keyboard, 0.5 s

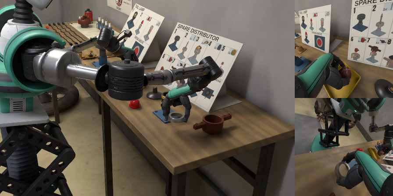R 110 585 1085, 1 100 0, -90 1 44, 51, tips 15 13 124, 24 79 125, 6 80 125, -10 43 55, -22 42 51. L -45 565 1505, 43 89 -16, -33 0 -94, 20, tips 14 -22 124, 16 -68 125, 7 -45 63, -10 -43 56, -22 -42 51. Base. Camera 646, 1 43 90, 100 -1 0

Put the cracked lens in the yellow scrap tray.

R> x15 L> f43 w1 x15
